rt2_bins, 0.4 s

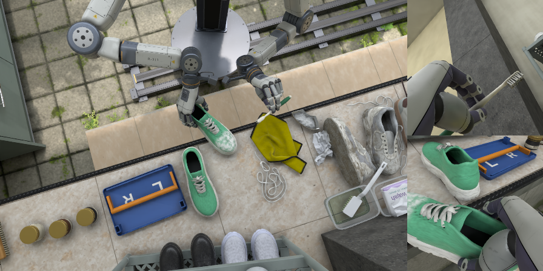R 545 -29 41, 28 42 -86, 83 -55 0, 57, tips 15 13 124, 20 85 126, 4 85 125, -12 83 121, -27 83 109. L 523 222 122, 90 44 -5, 1 -13 -99, 6, tips 16 -34 124, 23 -56 126, 6 -53 123, -10 -43 56, -22 -42 51. Base. Camera 752 -11 1066, -13 0 -99, -5 100 0

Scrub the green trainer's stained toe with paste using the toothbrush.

0 128 128 128 128 128 128 142 128 128 128 128 128 128 128 128 128 128 128 128 128 128 128 153 87 118 122 125 125 255 128 128 128 128 128 128 128 127 128 128 128 128 128 128 128 128 128 128
